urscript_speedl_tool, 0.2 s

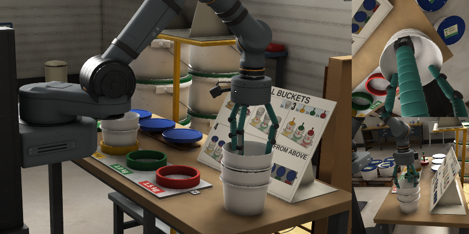R 194 457 1435, 0 100 0, 56 0 -83, 102. Base. Camera 606, 1 25 97, 100 -2 0

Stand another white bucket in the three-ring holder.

speedl(in_tool([0.000, 0.000, 0.000, 0.00, 0.00, 0.00]), a=5)
rq_move(53)
set_base([0.000, 0.000, 0.00])
